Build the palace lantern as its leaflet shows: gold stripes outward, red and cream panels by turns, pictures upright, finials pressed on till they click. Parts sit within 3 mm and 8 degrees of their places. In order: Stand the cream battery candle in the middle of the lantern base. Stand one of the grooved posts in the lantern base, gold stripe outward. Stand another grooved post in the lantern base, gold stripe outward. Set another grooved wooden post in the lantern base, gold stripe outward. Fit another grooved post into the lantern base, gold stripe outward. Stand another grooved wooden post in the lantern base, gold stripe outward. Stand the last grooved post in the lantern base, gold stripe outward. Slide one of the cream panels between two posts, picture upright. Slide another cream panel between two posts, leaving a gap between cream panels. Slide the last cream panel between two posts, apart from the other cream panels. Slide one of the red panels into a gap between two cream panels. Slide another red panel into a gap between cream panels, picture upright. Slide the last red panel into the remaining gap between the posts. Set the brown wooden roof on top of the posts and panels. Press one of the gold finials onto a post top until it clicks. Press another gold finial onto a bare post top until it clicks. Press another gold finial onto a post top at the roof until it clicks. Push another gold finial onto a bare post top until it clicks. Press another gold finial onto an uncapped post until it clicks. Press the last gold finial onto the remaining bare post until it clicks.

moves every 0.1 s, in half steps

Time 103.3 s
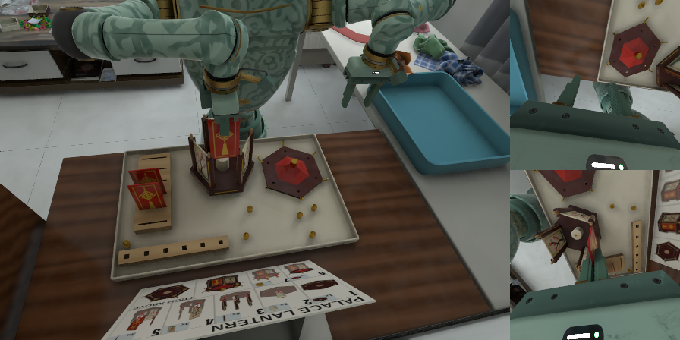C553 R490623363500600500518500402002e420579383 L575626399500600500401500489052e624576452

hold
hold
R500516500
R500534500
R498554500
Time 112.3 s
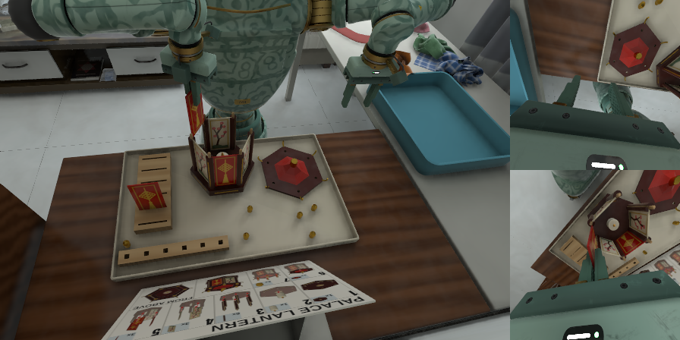C553 R470622386500600500594500466002e398577393 L575626399500600500401500489052e624576452

R500506500
hold
hold
hold
R500516502
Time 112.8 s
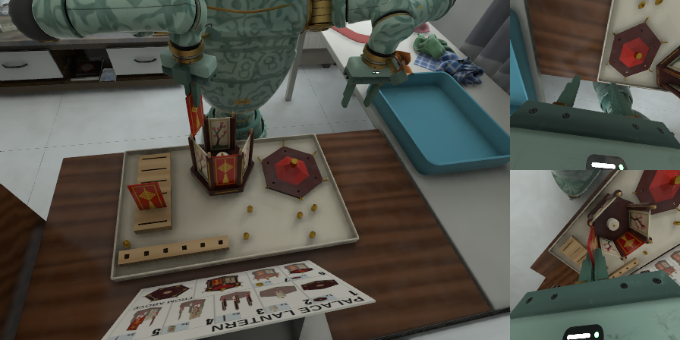C553 R470623386500600500594500466002e398577393 L575626399500600500401500488052e624576452

R500534502
R500554502
R500566500
R498578500
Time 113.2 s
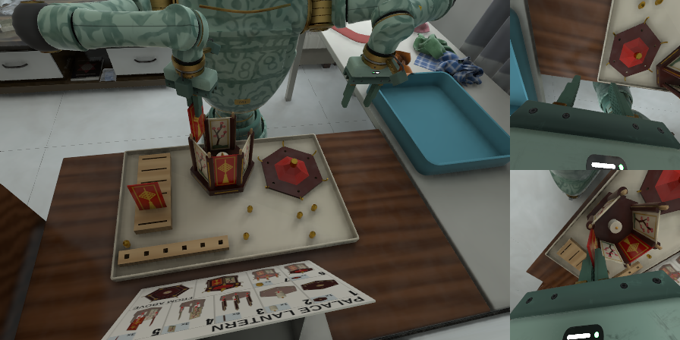C553 R470633386500600500594500466002e398583391 L575626399500600500401500489052e624576452

R498580502
R500574502500500500500
R500564502
R500550500
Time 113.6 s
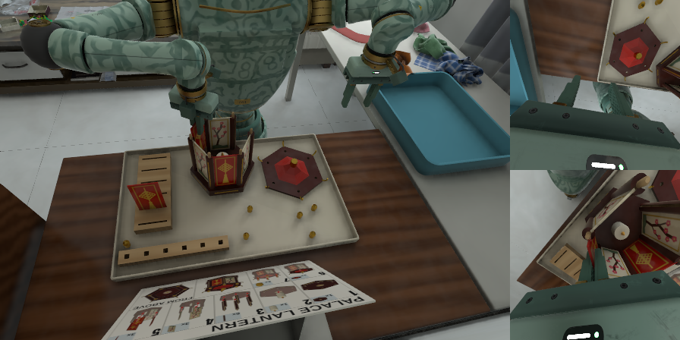C553 R470649386500600501594500466002e397591389 L575626399500600500401500488052e624576452

R500534500
R500520500
R500514500
R500508500
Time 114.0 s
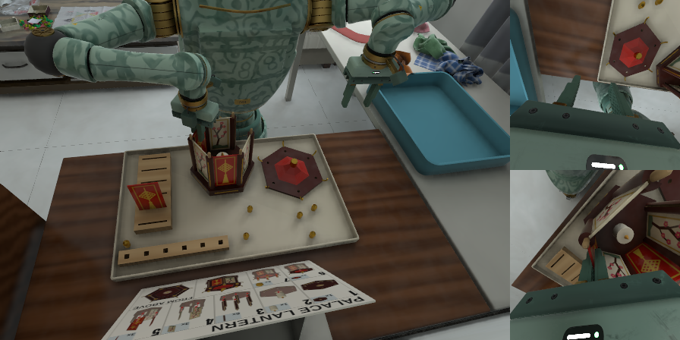C553 R470654386500600501594500466002e397594389 L575626399500600500401500488052e624576452

R500504500
R500502500
hold
hold
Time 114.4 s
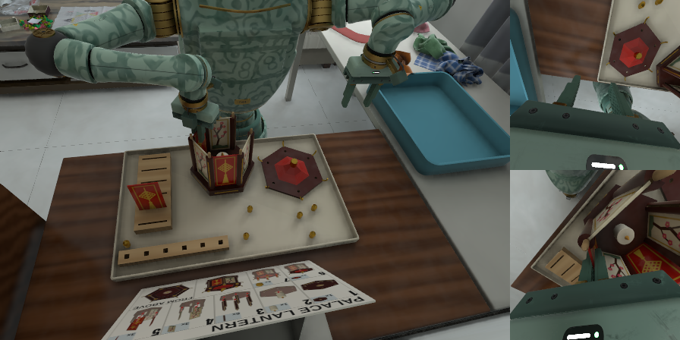C553 R470655386500600501594500466002e397595389 L575626399500600500401500488052e624576452

R498500500500500500518
hold
hold
R500500502
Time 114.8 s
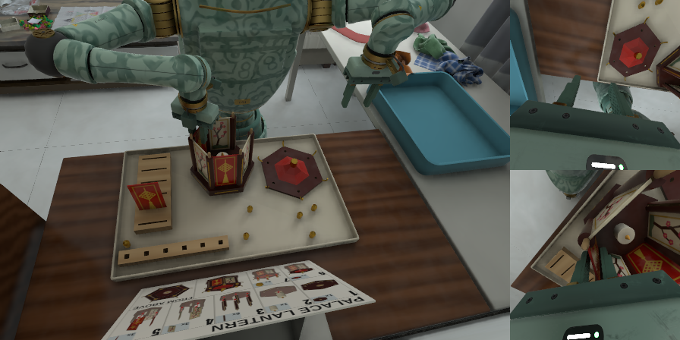C553 R470655386500600501594500466020e397595389 L575626399500600500401500489052e624576452

R500486502
R500460502
R500426502
R500396502
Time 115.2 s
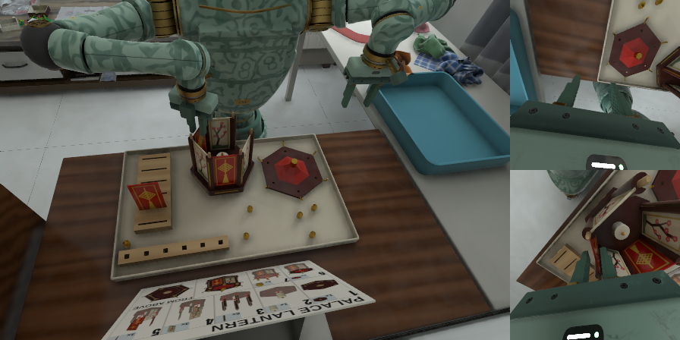C553 R470647386500600500594500466020e397591389 L575626399500600500401500489052e624576452

R498382498500502500500
R495382493500504500500
R480404472500518500500
R461436440500536500500
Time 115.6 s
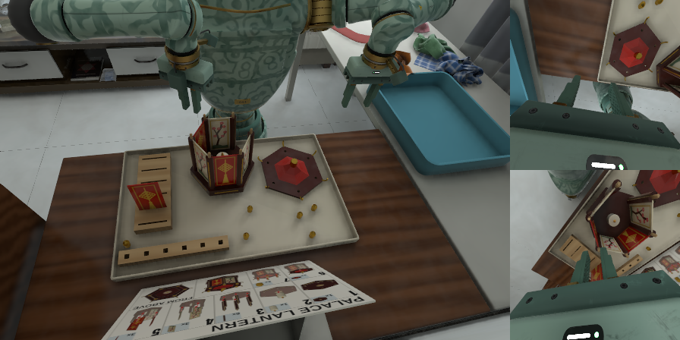C553 R468624383501600500592499461020e396579393 L575626399500600500401500489052e624576452

R443472415502552500500
R435504400502564500500
R431528396500572502500
R431546396500574502500
